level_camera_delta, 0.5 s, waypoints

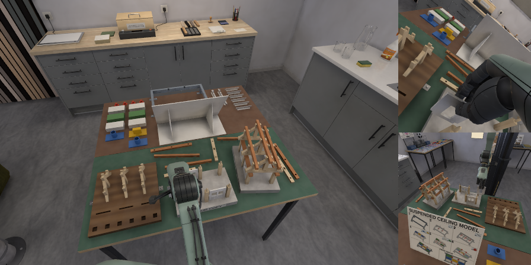R -92 710 400, -3 100 8, -23 -9 97, 0, tips 19 46 149, 31 64 150, 8 66 150, -13 52 68. Base. Head 44 45. Camera 863, 0 71 70, 100 0 0

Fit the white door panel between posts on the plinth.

R571533509500500499500t502517494i498492497m500494497r500499500 B500500500
